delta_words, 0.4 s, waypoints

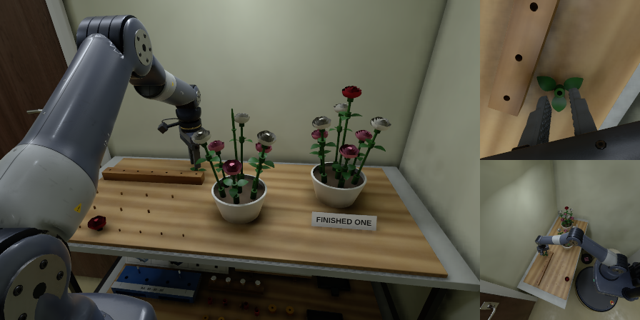R -167 426 776, 0 100 1, -50 -1 86, 25. Base. Camera 477, -2 48 88, 100 4 0

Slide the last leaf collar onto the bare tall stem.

R left 1 down 16 near 1 B500500500
